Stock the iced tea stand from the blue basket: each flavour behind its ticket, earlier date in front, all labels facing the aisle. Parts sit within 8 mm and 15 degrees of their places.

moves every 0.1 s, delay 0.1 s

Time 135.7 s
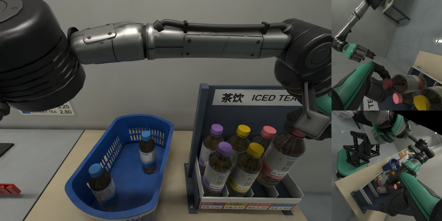C535 R619548303492597525404500471046t515516624i523577625m506577625r490540566l478539560e628532228 L574555307515590541406500534024t515472624i524434625m508432624r490457556l478458550e461509289 E500528

hold
hold
L498500499
L498502499
L497504498500499500500
L496505497500498500500t505463483m498519492e496503502
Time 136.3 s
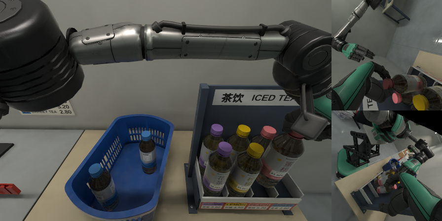C535 R619548303492597525404500471046t515516624i523577625m506577625r490540566l478539560e628532228 L574556307515590541406500534024t515472624i524434625m508432624r490457556l478458550e461509289 E500528

L496505497500498500500e498505503
L497504498500498500500e498506503
hold
hold
hold
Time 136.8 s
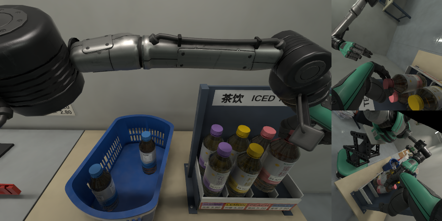C535 R619548303492597525404500471046t515516624i523577625m506577625r490540566l478539560e628532228 L573559307513590542405500531024t517472624i524434625m506432625r490457556l478458550e459512290 E500528

L499500500500502500500
L499503500500504500500
L499507501500506500500
L499509502500507500500
L498513502500507500500
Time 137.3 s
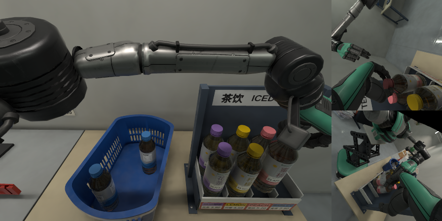C535 R619548303492597525404500471046t515516624i523577625m506577625r490540566l478539560e628532228 L572561307516590541407500537024t517472624i524434625m506432625r490457556l478458550e459514291 E500528

L498516501500506499500
L499517500500505499500t502463484
L499516500
L499513499
L500510499
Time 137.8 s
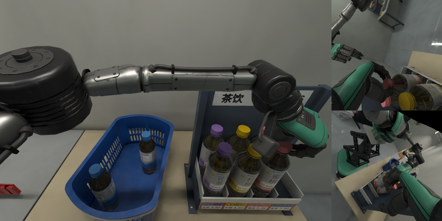C535 R619548303492597525404500471046t515516624i523577625m506577625r490540566l478539560e628532228 L572570308520590539410500545024t516472624i524434625m506432625r490457556l478458550e458522293 E500528

L500506499e501510502
L500505499t502472489i498512496m499514494e501510502
Lt500490498i499504499m500505499e500505501
L499503499500501501500t501501500i500499500m500499500
L499503500t501502500i500499500
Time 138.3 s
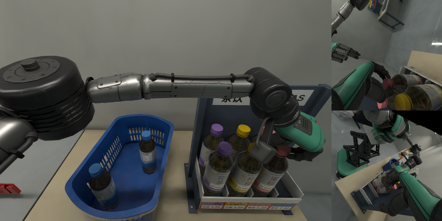C535 R619548303492597525404500471046t515516624i523577625m506577625r490540566l478539560e628532228 L573572308520590539410501545026t515473624i523433625m506432625r490457556l478458550e458525294 E500528

L499503500500500501500t501501500i500498500m500498500
Lt501502500i500498500m500498500
Lt500507500i500494500m500495500r500501502l500501501
Li500494500m500494500l501503503
Lt499504500m500494500r500500505l500501504
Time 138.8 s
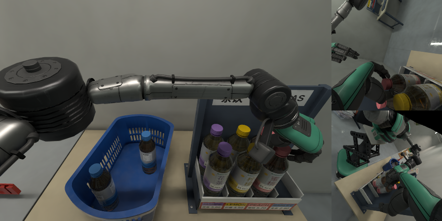C535 R619548303492597525404500471046t515516624i523577625m506577625r490540566l478539560e628532228 L572573307520590539411500545036t516478624i523428625m506426625r490458556l478458551e458525294 E500528

Lm500496500r500501504l501502504
Li500501500r500501507l501501505
Ll500500503
Lm500501500r500501504l500500503
Lm500502500r500500502
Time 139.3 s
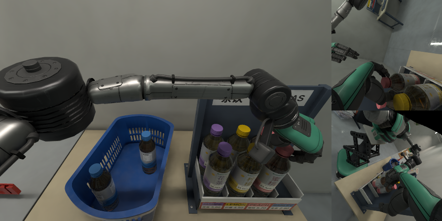C535 R619548303492597525404500471046t515516624i523577625m506577625r490540566l478539560e628532228 L572573307519590539411500545042t515481624i523426625m506421625r490459564l478461557e458525294 E500528

Li500500501
L500499500t500499500m500501500l501500501
L500494500t500501500i500499500m500504500
L500487499t500503500i500498500m500503500
L501477494
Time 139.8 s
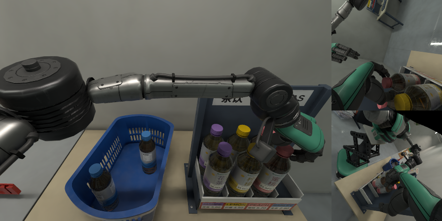C535 R619548303492597525404500471046t515516624i523577625m506577625r490540566l478539560e628532228 L572572307519590539411500545041t515480624i523426625m506423626r490459566l479461559e459525294 E500528

L502470488i500497500
L501471485m500499500
L500477486i500499500
L500487492
L500495497
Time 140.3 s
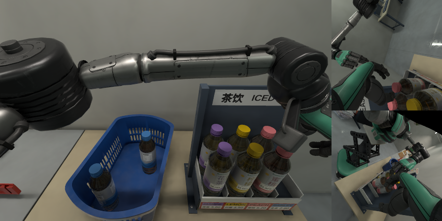C535 R619548303492597525404500471046t515516624i523577625m506577625r490540566l478539560e628532228 L573559302519590539411500545045t515483624i524423625m506423625r490459566l479461559e459519293 E500528

hold
hold
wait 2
B500504500
B499514500
B497528500
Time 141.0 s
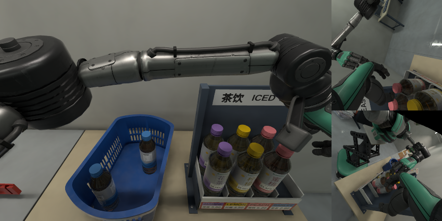C535 R619548303492597525404500471046t515516624i523577625m506577625r490540566l478539560e628532228 L573559302519590539411499545045t515483624i524423626m506423625r490459566l479461559e459519292 E500528

B496542500
R492496499 B495552500
B494557500
B494556500
B495551500
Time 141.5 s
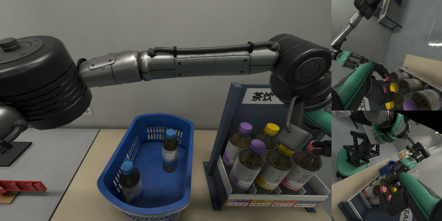C535 R619548303492597525404500471046t515516624i523577625m506577625r490540566l478539560e632532229 L573559302519590539411500545045t515483624i524423626m506423625r490459566l479461559e463519293 E500528

B496542500
B497529500
B499514500
hold
hold
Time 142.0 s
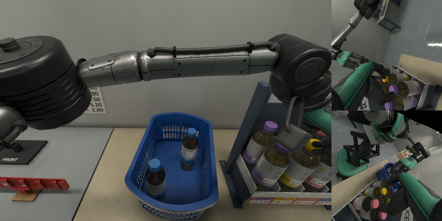C535 R619547304493597525404501471046t515516624i523577625m506577625r490540566l478539560e630532229 L573558302520590539411500545045t515483624i524423626m506423625r490459566l479461559e461519293 E500528

hold
hold
hold
hold
hold
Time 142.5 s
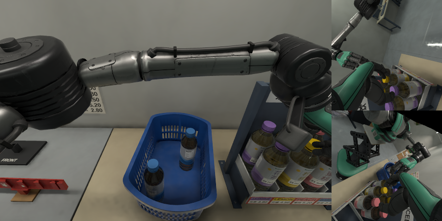C535 R619548303492597525404500471046t515516624i523577625m506577625r490540566l478539560e629532228 L573559302519590539411500545045t515483624i524423626m506423625r490459566l479461559e459519293 E500528

hold
hold
hold
L494501504500494500500
L488502510500486500500
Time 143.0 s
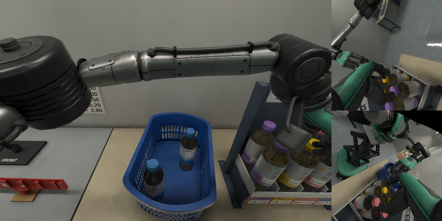C535 R619548303492597525404500471046t515516624i523577625m506577625r490540566l478539560e628532228 L573559302519590539410500544045t515483624i524423626m506423625r490459566l479461559e459519292 E500528

L481504517500478500500
L476505521499472500500
L474506523499469500500
L474506524500469500500e491479493
L474506524500469500500e495481493
